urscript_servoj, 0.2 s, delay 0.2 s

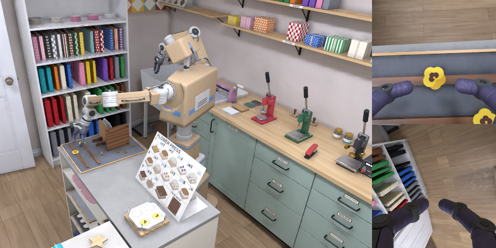R joints 147 22 -116 113 -71 21 36, 423 -205 1191, 42 -7 -90, -69 62 -37, 12, tips 0 -15 146, 0 14 146. L joints 99 61 -120 78 -67 -19 -93, 424 617 925, 17 44 -88, 93 -36 0, 49, tips 0 33 131, 0 -32 131. Torso joints 548. Base. Camera -1013 1723 2031, 44 -76 -48, -85 -53 5
servoj([2.5584, 0.3785, -2.0175, 1.9667, -1.2430, 0.3693, 0.6296]) # right
rq_move(231) # right
set_thumb([0.000, -0.015, 0.146]) # right
set_index([0.000, 0.014, 0.146]) # right
servoj([1.7334, 1.0567, -2.0999, 1.3558, -1.1635, -0.3354, -1.6297]) # left
rq_move(156) # left
set_thumb([0.000, 0.033, 0.131]) # left
set_index([0.000, -0.032, 0.131]) # left
set_torso([0.548])
set_base([0.000, 0.000, 0.0000])

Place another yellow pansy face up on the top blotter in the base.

servoj([2.5587, 0.3791, -2.0174, 1.9676, -1.2431, 0.3693, 0.6300]) # right
rq_move(229) # right
servoj([1.6126, 1.0216, -2.1135, 1.2577, -1.0269, -0.3220, -1.6667]) # left
set_thumb([0.000, 0.034, 0.131]) # left
set_index([0.000, -0.032, 0.132]) # left
